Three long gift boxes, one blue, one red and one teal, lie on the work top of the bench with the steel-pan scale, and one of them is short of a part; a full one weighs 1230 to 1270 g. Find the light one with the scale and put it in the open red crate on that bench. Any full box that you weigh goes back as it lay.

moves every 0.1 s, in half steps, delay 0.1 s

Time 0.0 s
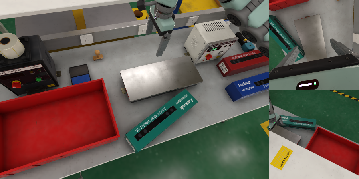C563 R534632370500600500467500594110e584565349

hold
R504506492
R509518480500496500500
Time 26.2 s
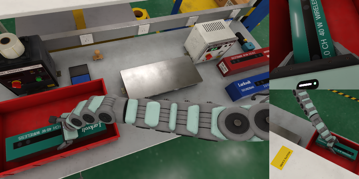C563 R431708284446582480466500594106e523629291

R503498501
R507482503
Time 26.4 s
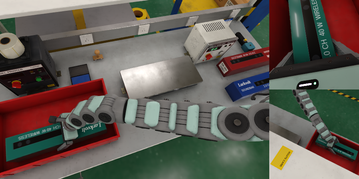C563 R431708284446582480466500594110e523629291

R513462506
R523444509
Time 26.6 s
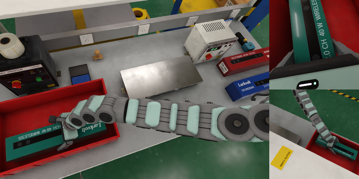C563 R431706284446582480466500594110e524630292

R525426510
R530418509
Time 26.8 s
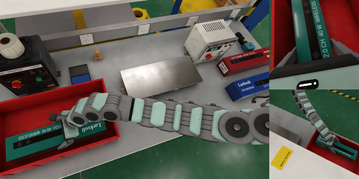C563 R433702285446582481466500594110e528631294

R530416509
R528420510
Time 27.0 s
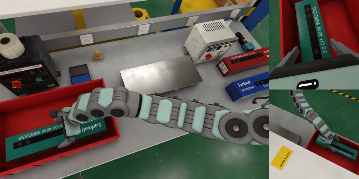C563 R436693286446582481466499594110e532631298

R524430511
R520450509
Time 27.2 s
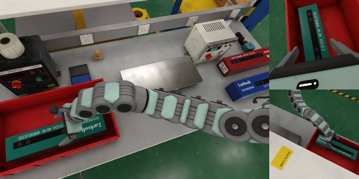C563 R440682287445582481466499594110e535629302

R512468504
hold
